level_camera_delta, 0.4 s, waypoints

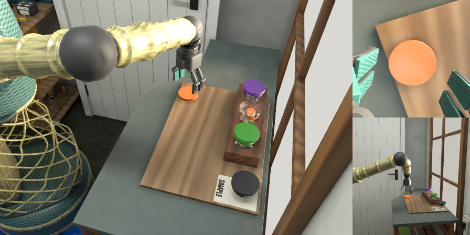R 50 758 930, 1 100 0, 67 0 -74, 93. Camera 1631, 0 71 70, 100 -1 0

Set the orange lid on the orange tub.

R503544500
